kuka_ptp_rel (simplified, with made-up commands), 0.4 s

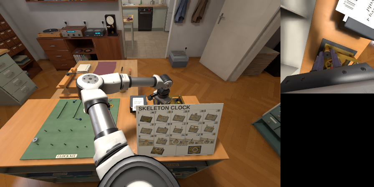R joints -35 98 103 108 87 74 163, 696 -149 76, 1 -1 -100, 82 57 0, 23. Torso joints 669. Base. Camera 251 -2 662, 70 -2 -71, -3 -100 0

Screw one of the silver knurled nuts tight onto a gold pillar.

PTP_REL {A1 -0.09, A2 0.00, A3 -0.01, A4 0.12, A5 0.10, A6 -0.14, A7 0.31}
GRIP(38.5)
